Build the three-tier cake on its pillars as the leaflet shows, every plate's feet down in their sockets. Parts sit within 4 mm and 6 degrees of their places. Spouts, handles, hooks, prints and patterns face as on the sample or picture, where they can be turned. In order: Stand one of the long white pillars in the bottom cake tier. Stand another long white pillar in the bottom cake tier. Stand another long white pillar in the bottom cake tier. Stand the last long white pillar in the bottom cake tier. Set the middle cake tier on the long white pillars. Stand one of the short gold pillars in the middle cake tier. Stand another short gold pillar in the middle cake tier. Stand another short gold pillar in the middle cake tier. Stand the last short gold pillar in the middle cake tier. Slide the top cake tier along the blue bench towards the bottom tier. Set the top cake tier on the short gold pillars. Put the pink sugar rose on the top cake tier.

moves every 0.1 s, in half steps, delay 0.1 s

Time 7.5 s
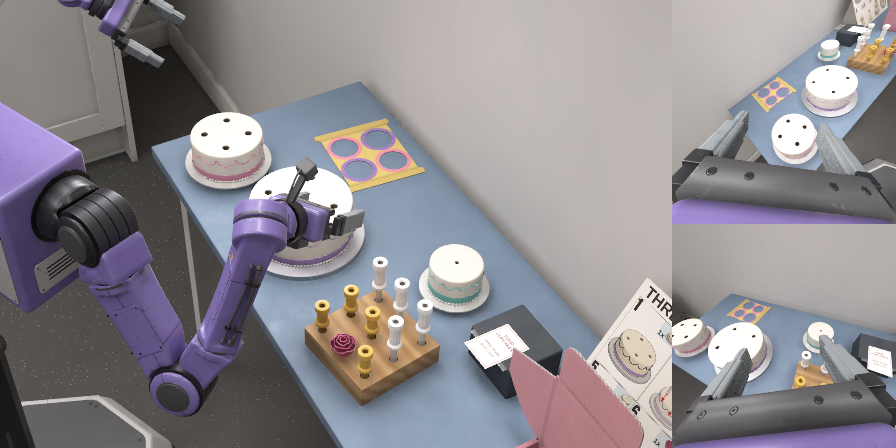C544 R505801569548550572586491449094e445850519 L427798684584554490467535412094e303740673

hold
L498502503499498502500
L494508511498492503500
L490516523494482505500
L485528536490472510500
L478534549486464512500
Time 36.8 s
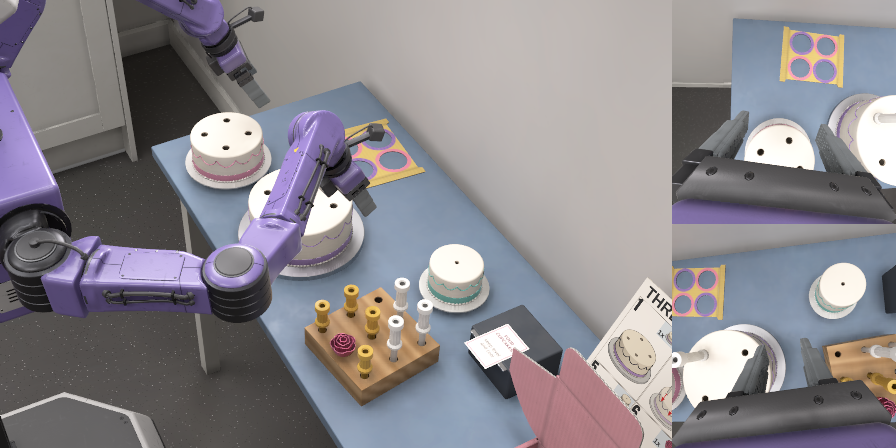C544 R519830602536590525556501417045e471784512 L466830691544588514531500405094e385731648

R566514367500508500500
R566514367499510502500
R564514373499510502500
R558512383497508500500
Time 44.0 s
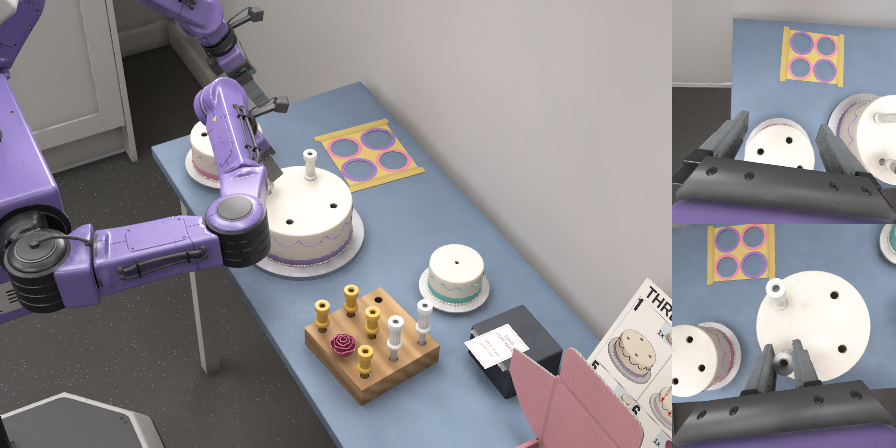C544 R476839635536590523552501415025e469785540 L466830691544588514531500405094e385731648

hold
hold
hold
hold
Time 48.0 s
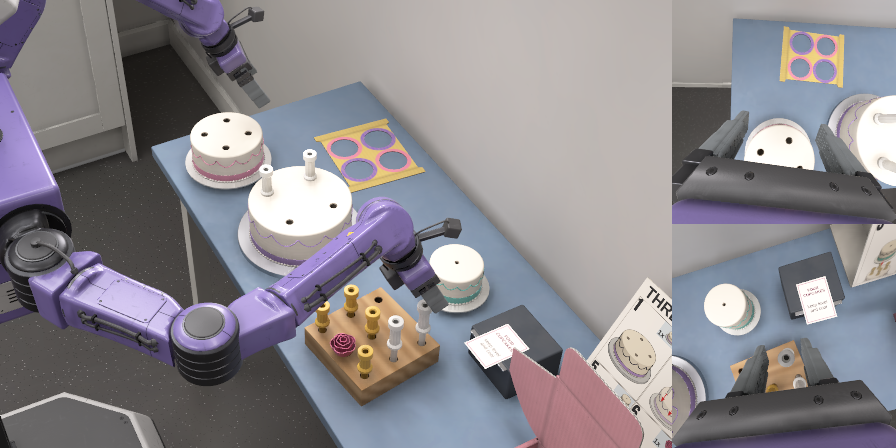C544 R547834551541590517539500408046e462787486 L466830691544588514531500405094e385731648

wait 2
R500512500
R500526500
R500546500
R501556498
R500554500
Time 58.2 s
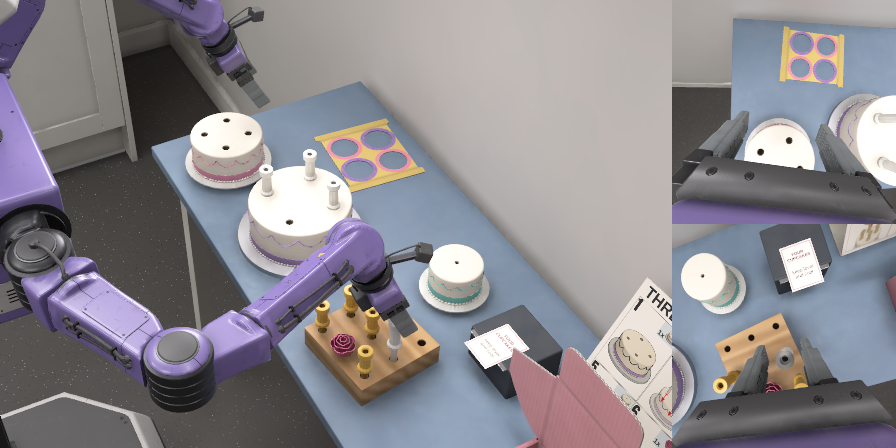C544 R534839542538591514535499406046e454787475 L466830691544588514531500405094e385731648

R498526499
R500512500
hold
R500500500500500500460
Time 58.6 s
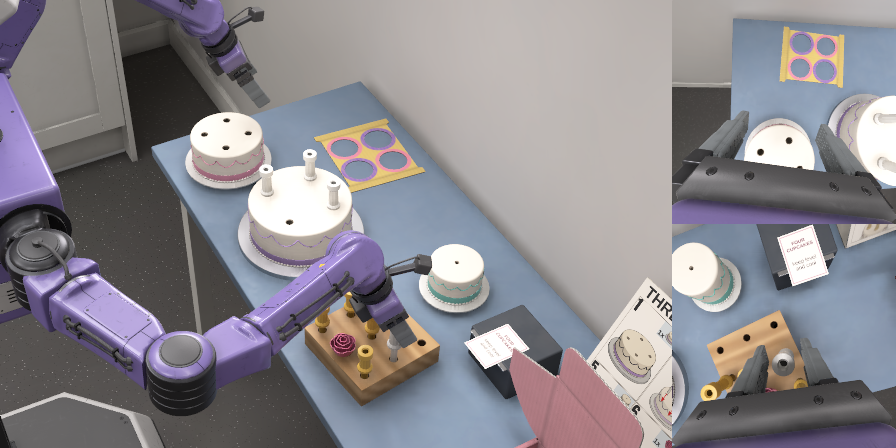C544 R534845542538591514535499406046e454789475 L466830691544588514531500405094e385731647

R500500500500500500460
R500500500500500500460
R500500500500500500490
R500496500500500500490
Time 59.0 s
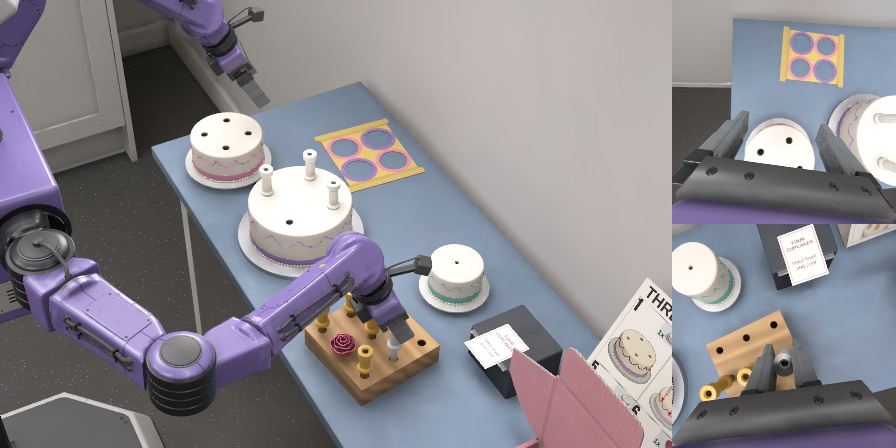C544 R534845542538591514535499406025e454789475 L466830691544588514531500405094e385731647

R500484500500500500490
R500462500
R499426502
R498394503
R490370513
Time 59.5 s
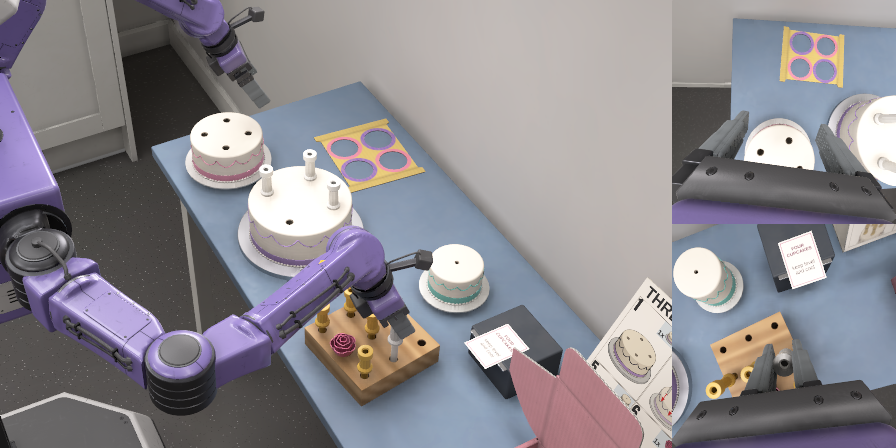C544 R534841542538591514535500406025e454788475 L466831691544588514531500405094e385731647

R481362528
R463376555
R447398580
R433434602
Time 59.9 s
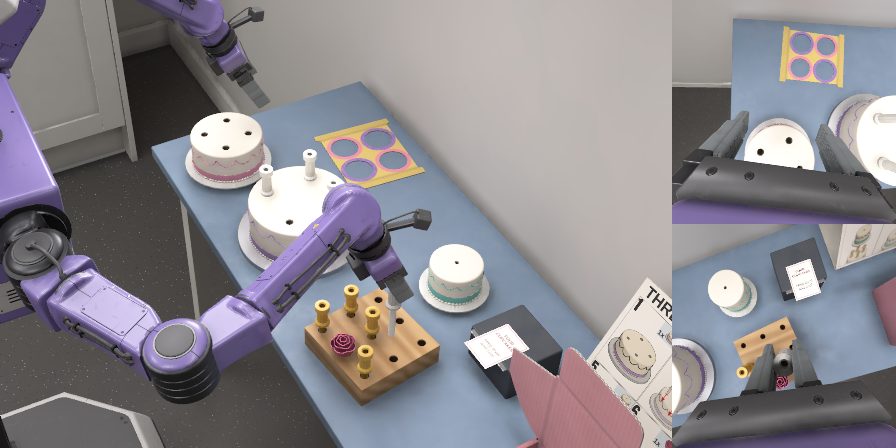C544 R532820545539591514535500406025e455783476 L466830691544588515531500405094e385731647

R425464616e533486550
R419492624e535490557
R416508627
R416518627502498501500
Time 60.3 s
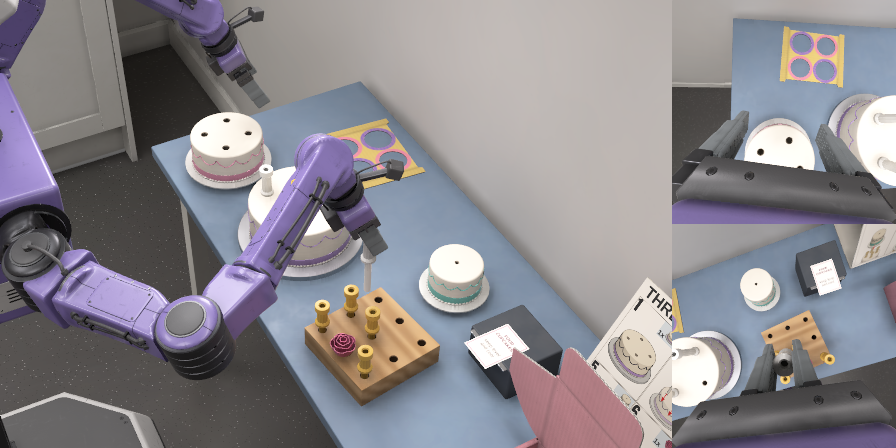C544 R521812563539591514535499406025e460779483 L466830691544588515531500405094e385731647

R416520627
R416520627
R416520627500498500500
R416520627
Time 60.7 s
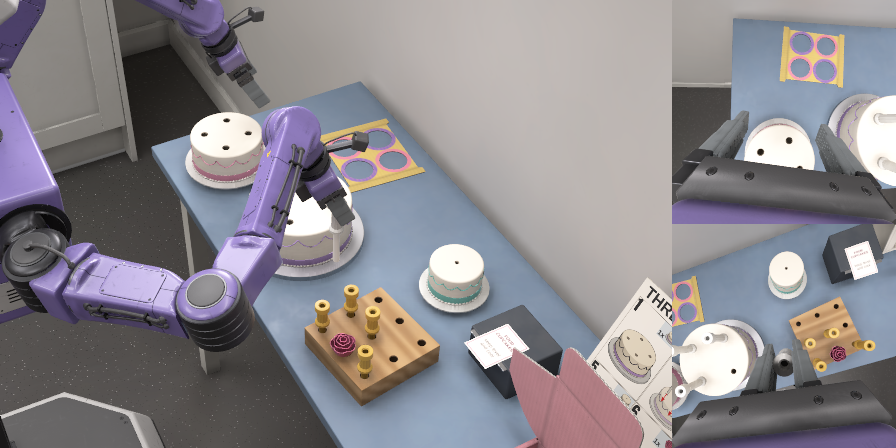C544 R508815583538591514535500407025e465778495 L466830691544588515531500405094e385731647

R416520624500498500500e525498607
R422518616
R431516604
R448510579
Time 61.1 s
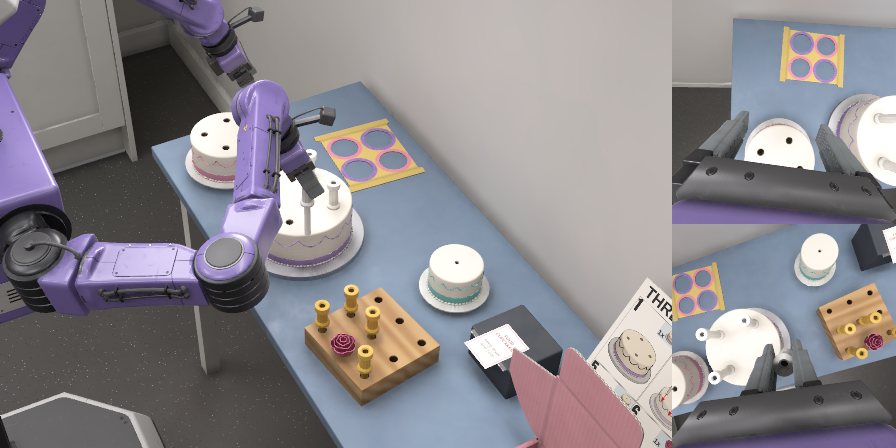C544 R495818603538591514536499407025e470776512 L466831691544588515531500405094e385731647

R463506555
R480504530
R490502513
hold
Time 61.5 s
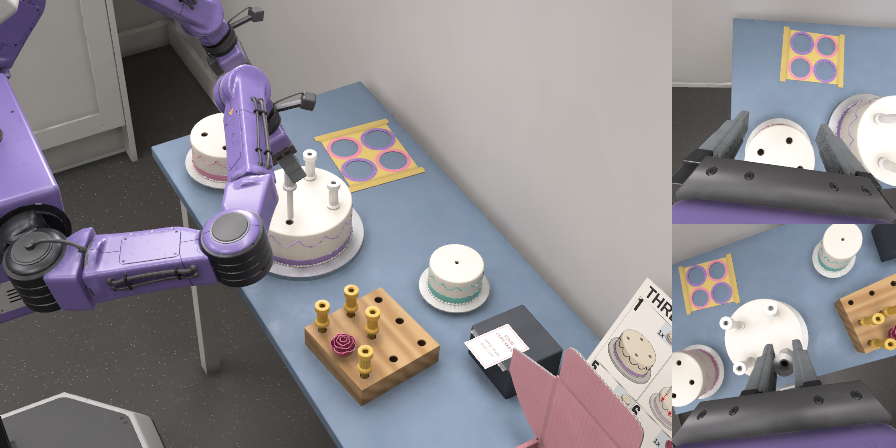C544 R488819613538591514536499407025e471776522 L466831691544588514531500405094e385731647

hold
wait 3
R500510500
R498520499
R498530499
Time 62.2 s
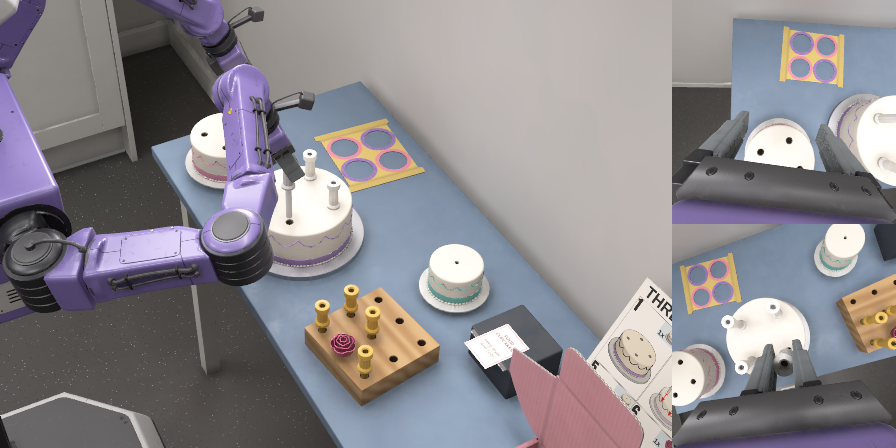C544 R488820614538591514536500407025e471776522 L466830691544588514531500405094e385731647

R498536499
R500544500
R500556500
R500568500
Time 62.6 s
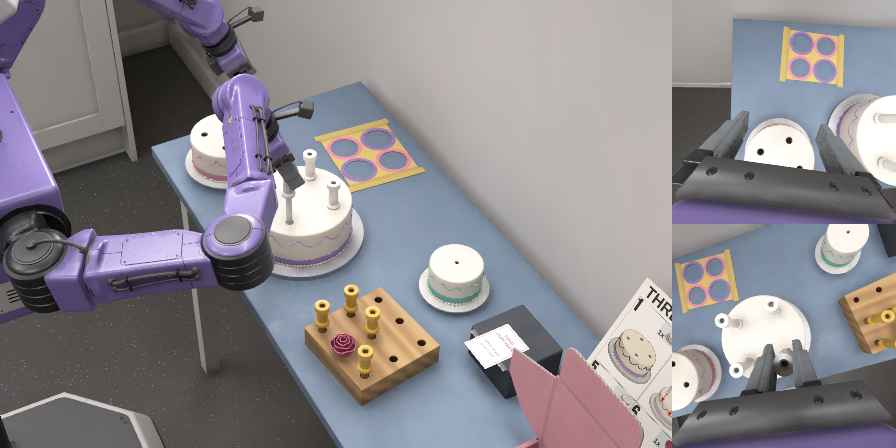C544 R487825614539591515536499407025e471778522 L466830691545588515531500405094e385731647

R500576500
R500578500
R500576500
R500568500
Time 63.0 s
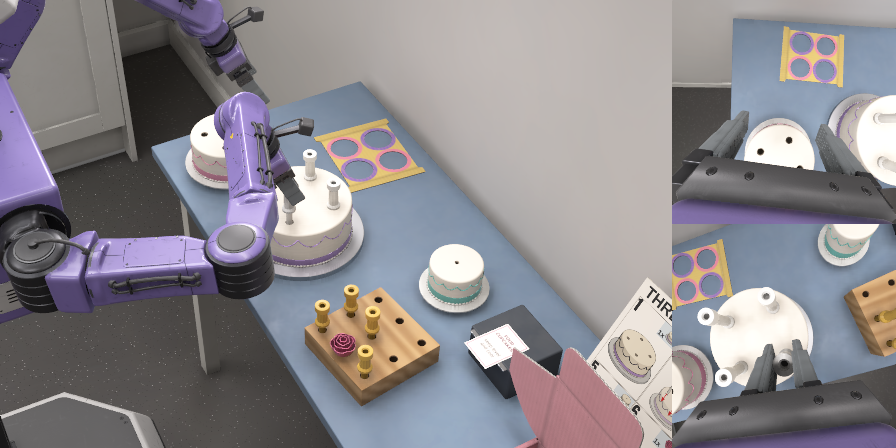C544 R487835614539591514536499407025e471783522 L466830691544588514531500405094e385731647

R500556500
R500540500
hold
hold
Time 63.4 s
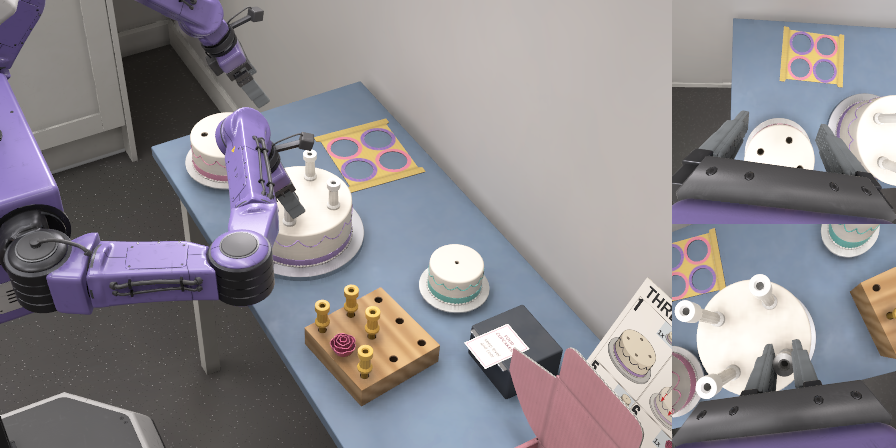C544 R488842614539591515536499407025e472787522 L466830691544588514531500405094e385731647

hold
hold
hold
L503502500
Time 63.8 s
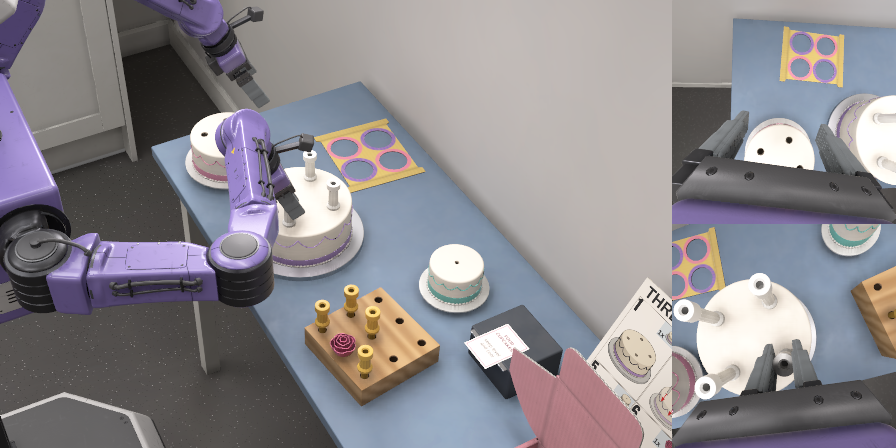C544 R487842614539591515537500407024e472787522 L466830691545588515531500405094e385731647

L510502497500502497500
L523502490498504493500
L540502483498508486500
L558502473497510480500e505512526
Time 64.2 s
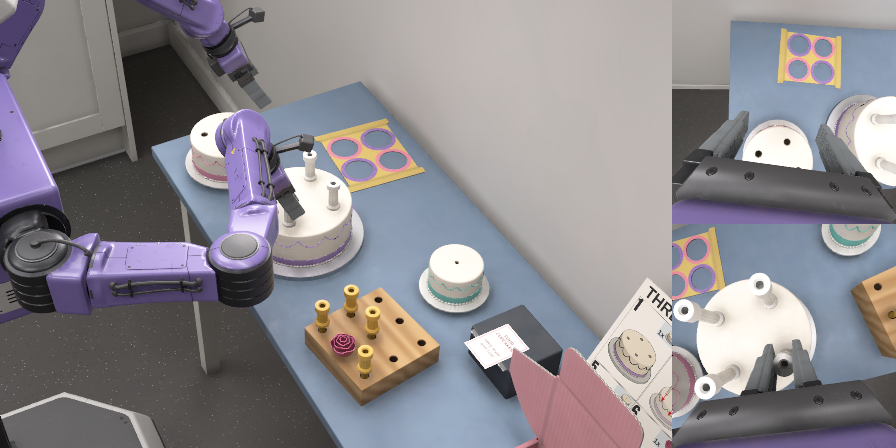C544 R487842614539591515537500407024e472787522 L468830690546588514530499405094e385731648

L575500467499512474500e509516532
L588496464499510469500e510522540
L595490464499508464500e507526550
L600482470502504461500e505532559
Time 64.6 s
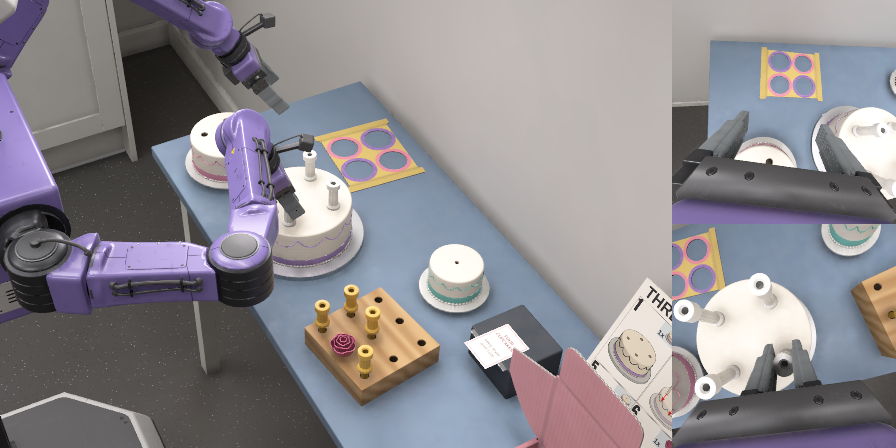C544 R487842614539591515536500407024e472787522 L479830685559580510523495403094e387734652

L599476479503498460500
L594472496505490461500e502544574
L582470514505480466500e498550579
L563472536505472476500e496558582
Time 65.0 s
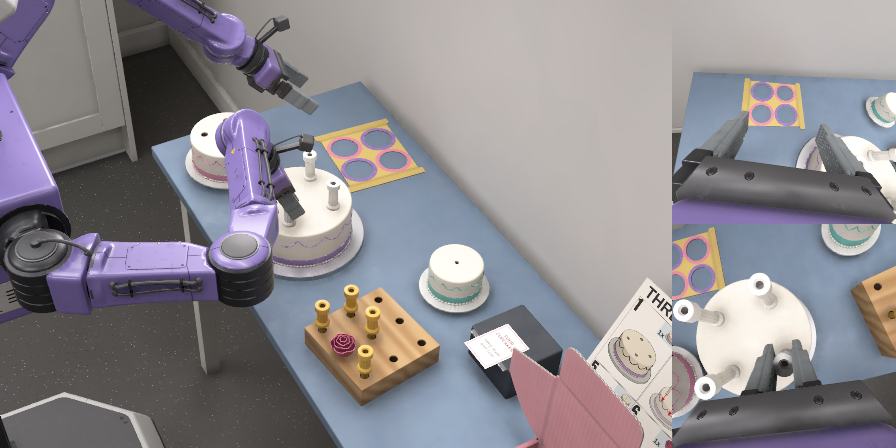C544 R487842614539591515536500407024e472787522 L495827681574566512523491403094e388739662

L541482556503464490500e489564584
L513496572499460504500e485568586
L487512580492458517500e479572584
L461528581484462531500e474574581
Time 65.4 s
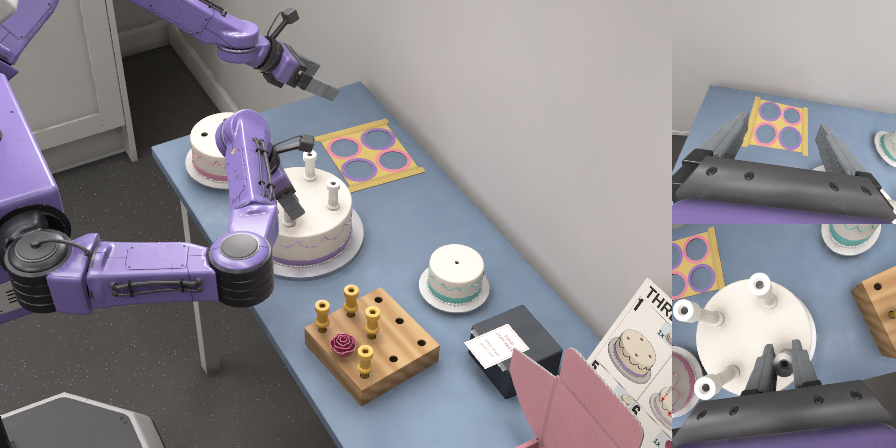C544 R487842614538591515536500407024e472787522 L501824690574561527541491409094e387748674

L437542573475470543500e469576574
L417550560461480551500e462576569
L403550542450492553500e459574564
L397542523440504550500e453572559
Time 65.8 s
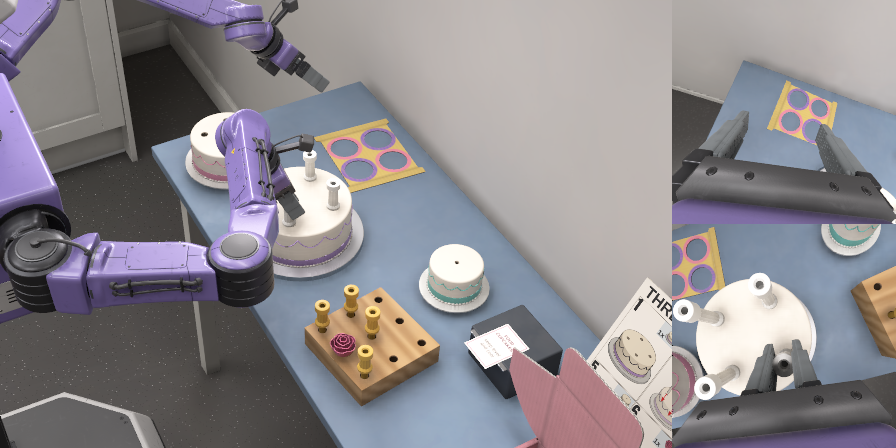C544 R487842614538591515536500407024e472787522 L491830701553580528558490419094e383760686

L395526506432516544500e447570553
L398506493426526532500e447566547
L402484486421532518500e446562542
L409462484421536505500e443558535
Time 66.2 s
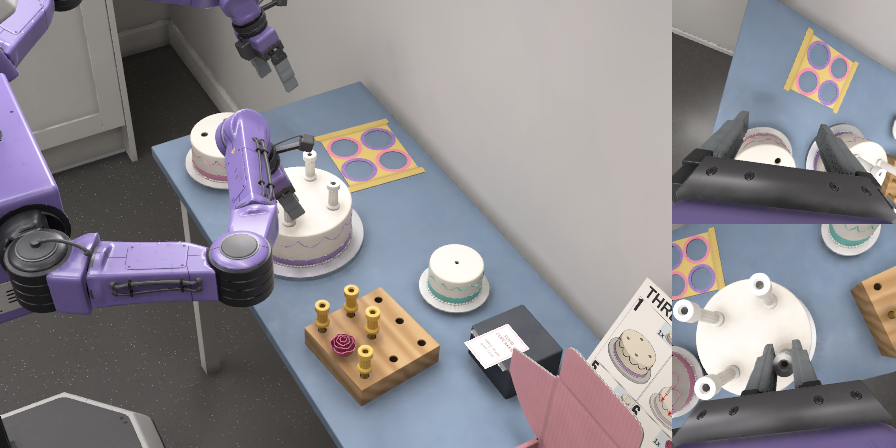C544 R487842614538591515536500407024e472787522 L475834702534594493556474421094e375771695

L417442487423536492500e445548529
L424428495429536478500e446542525
L430418502435532470500e446538519
L436416509444528465500
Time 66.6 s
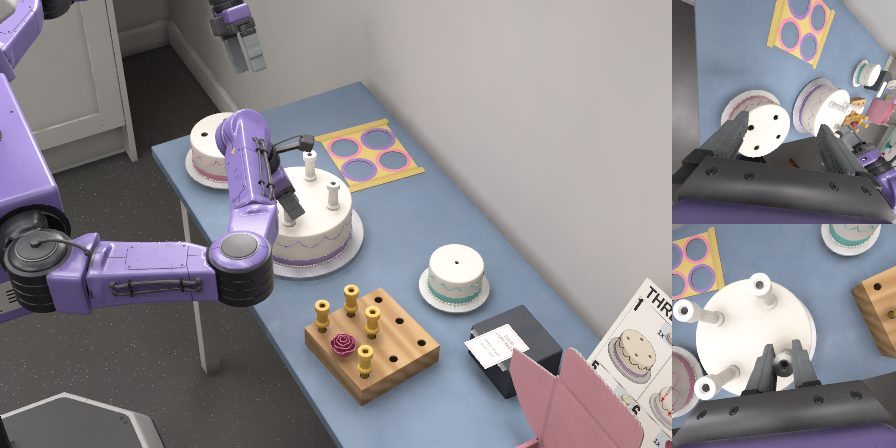C544 R487842614538591515536500407024e472787522 L461825700532580449539440430094e365779701

L442418514452524464500
L450428517461520465500
L460438517469514469500
L468454516475510476500
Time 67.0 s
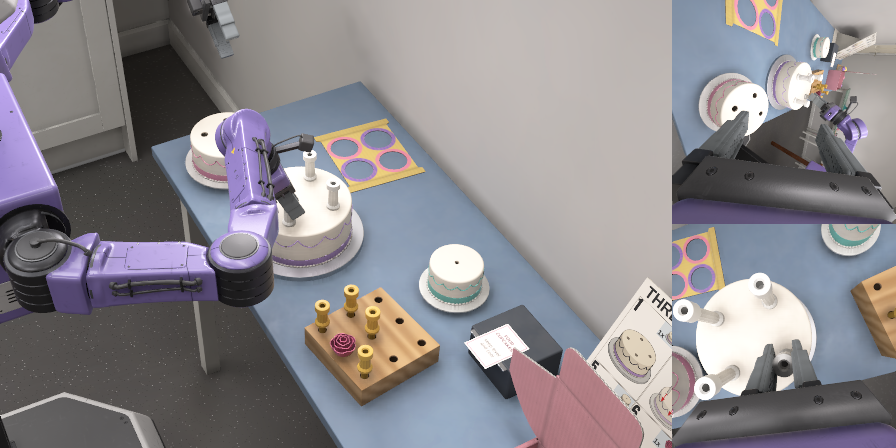C544 R487842614539591515536500407024e472787522 L452812703538557427517418445094e358784703

L479468511485506484500
hold
hold
hold
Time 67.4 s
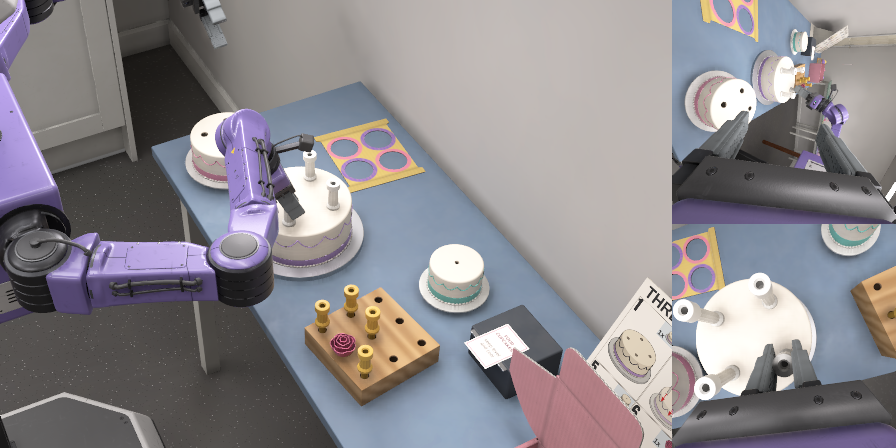C544 R487842614539591515536500407024e472787522 L448807704540547421507413452094e355785704

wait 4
L504502501
hold
hold
hold
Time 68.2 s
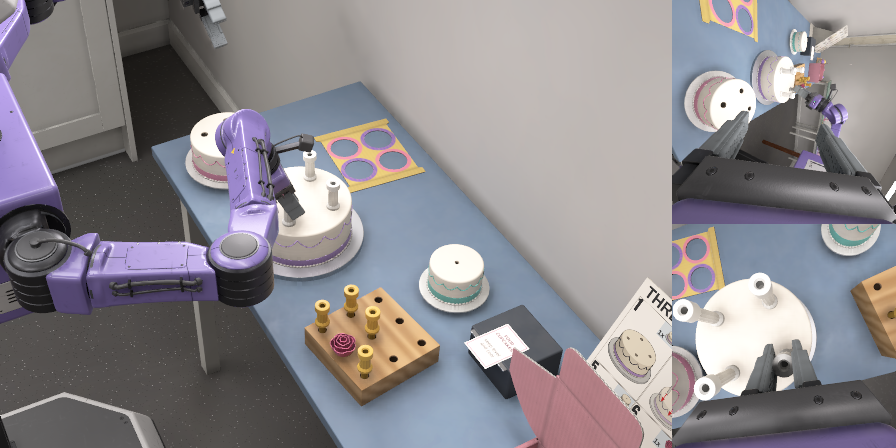C544 R487842614539591515536500407024e472787522 L448807704540547421507413452094e355785704

R502508501500500500522 L502514501
R502506501 L502532501
R502496501 L500562500
R500488500 L498590499
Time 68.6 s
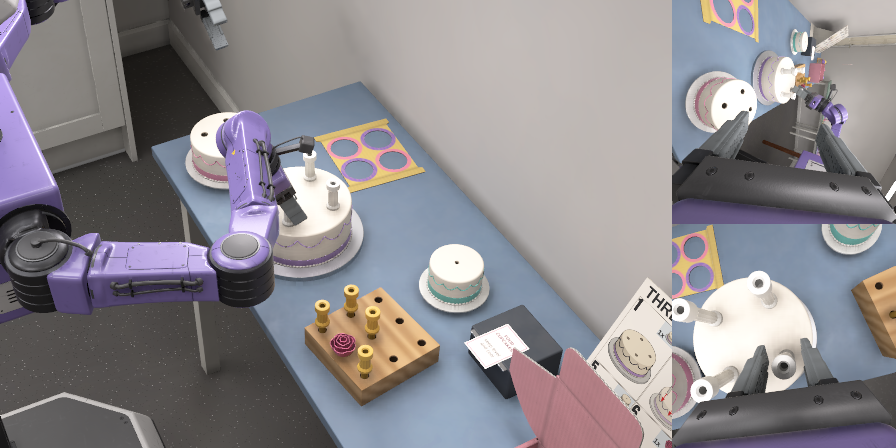C544 R488844614538591514536499407046e472788522 L448808704540547421507413452094e355785704

R498476499 L498612499
R500462500 L500624500
R499436502 L500618500e514546498
R496414505503500500540e498470499 L500602500
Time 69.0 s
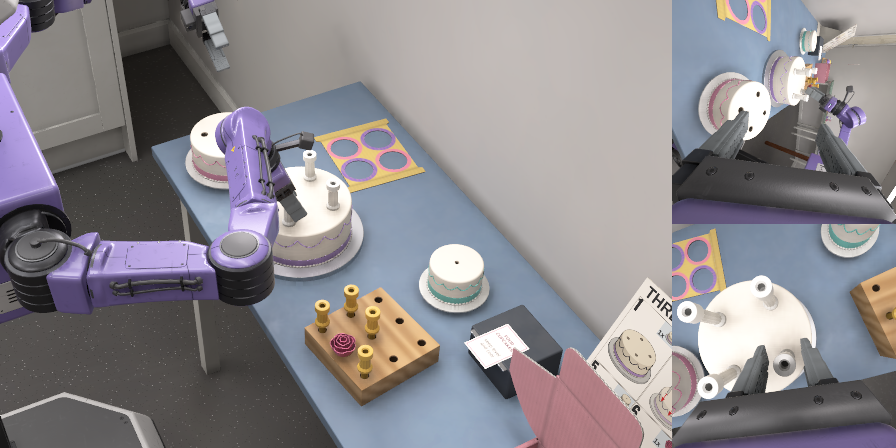C544 R487840614539591515536500407046e472786522 L448824704540547421507413452094e356790704

R487414518512504501540e498476506 L498576499500500500500
R477430533523508500534 L498552499
R467456550531512499500
R460476563540514497500 L500514500
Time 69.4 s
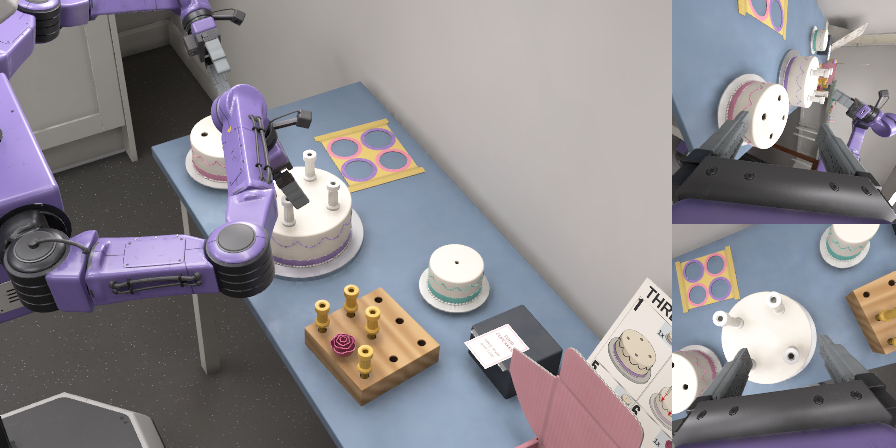C544 R486828616539590518535504406094e471782522 L448838704539546421507412452094e358796703

R455488569542516497500
R452492569547516498500
R452494569547516498500
R452492569548516496500
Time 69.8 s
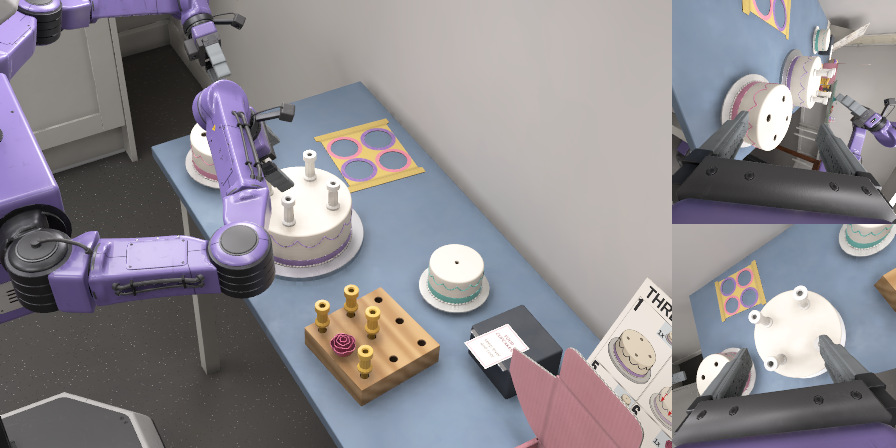C544 R480825626542584534527524407094e471786525 L448840704539547421507413452094e358796703

R454492571548518496500
R452490569548518496500
R452492569547516498500
R452490569547516498500
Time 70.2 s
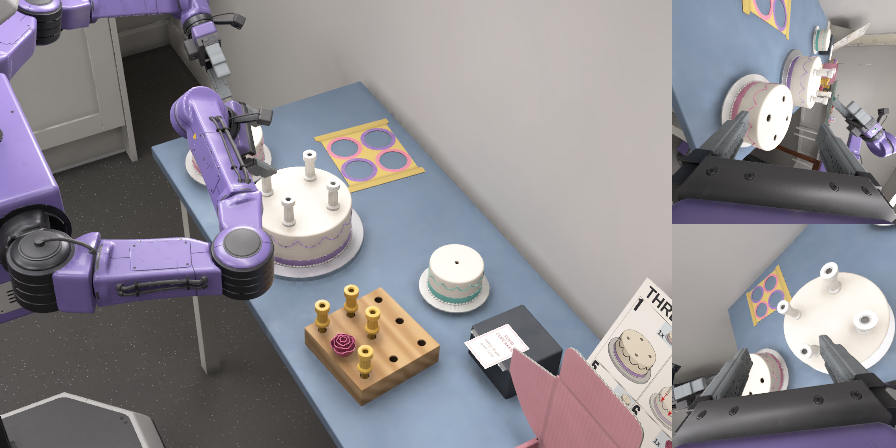C544 R472823637548572550519547414094e471792530 L448840704539547421507413452094e358796703

R454490568547516498500
R454490568546516495500
R453492565546518495500
R453500565546518495500
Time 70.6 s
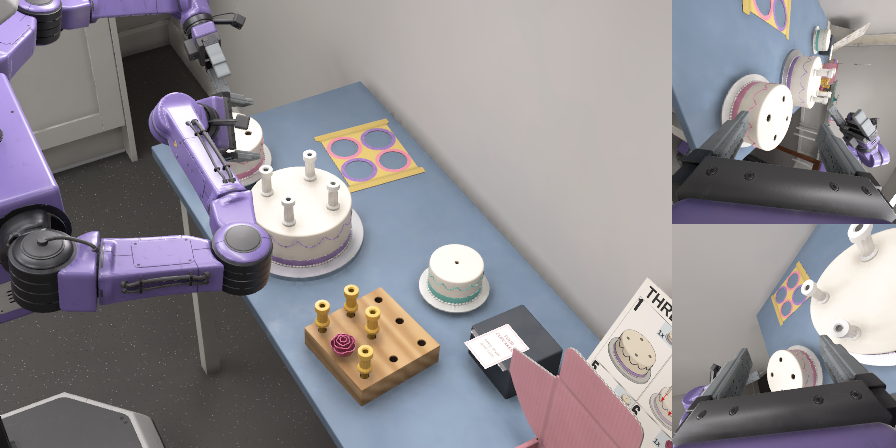C544 R465822648554557562513567427094e469797538 L448840704539547421507413452094e358796703

R456524562545516497500
R461554555540514497500
R470576540531510499500
R479586524
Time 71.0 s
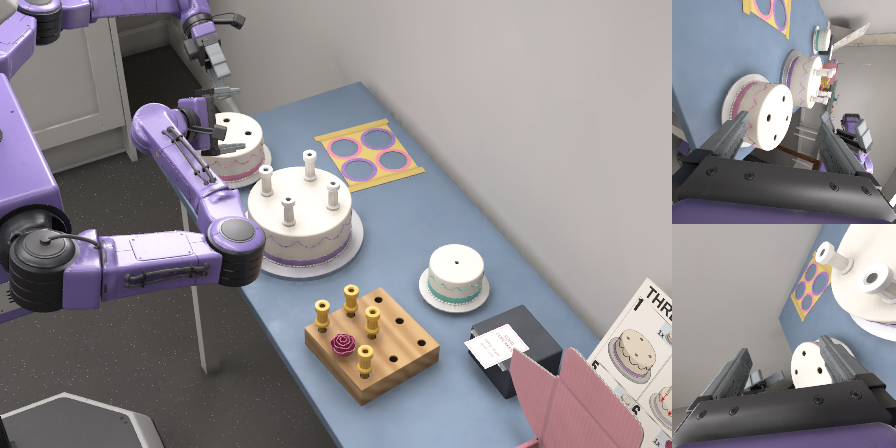C544 R458825658561540568508583444094e465804547 L448840704539547421507413452094e358796703

R489574512511502498500
R495556504
R499532502
hold
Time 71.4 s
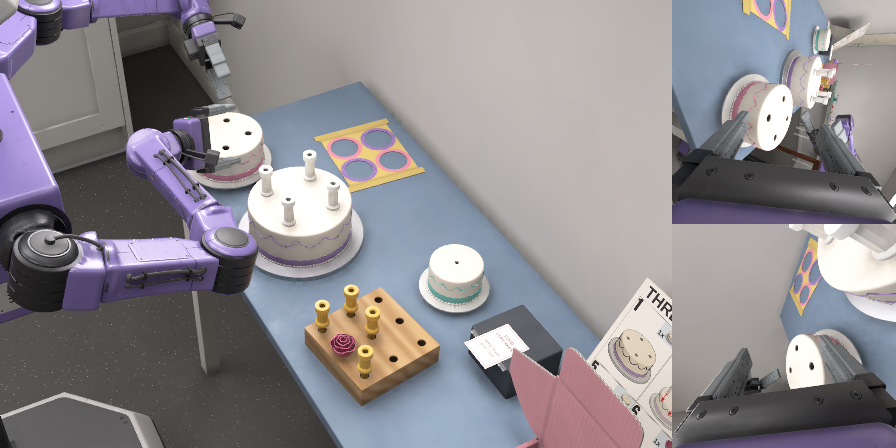C544 R456837662564533570507587452094e462812550 L448840704539547421507413452094e358796703

R500504500
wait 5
L500498500
L498496499
hold
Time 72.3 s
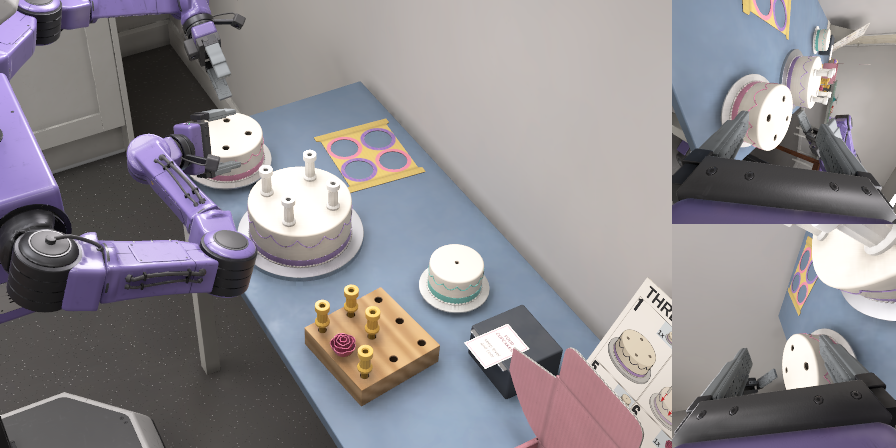C544 R456839662563533570508587452094e461813550 L448840704539547421507413452094e358796703

L498498499
hold
hold
R500514500 L500514497
R500530500497500500500 L499530494
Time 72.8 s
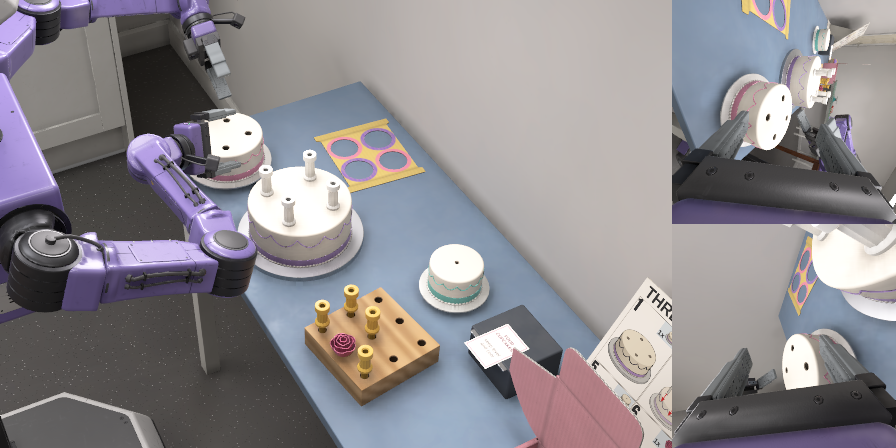C544 R456839662563533570508587452094e461813550 L448839704539547421507413452094e357796703

R497560500496500499500 L498558489
R496582502493500500500 L501580486
R495592504 L499590484
R496588505 L500586487
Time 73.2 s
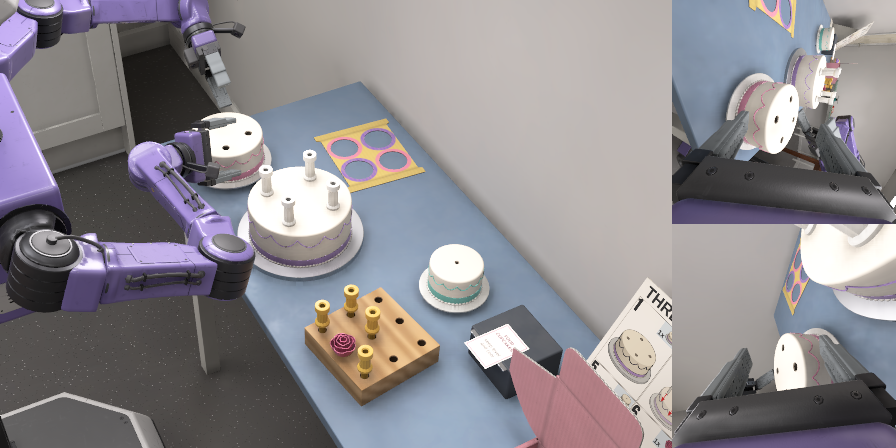C544 R455846662564534569508586450094e460816550 L448846703539547421507413452094e358799703

R498570503 L499568492
R499550502 L500550493
R499532502 L501532496
R498520503 L502520494
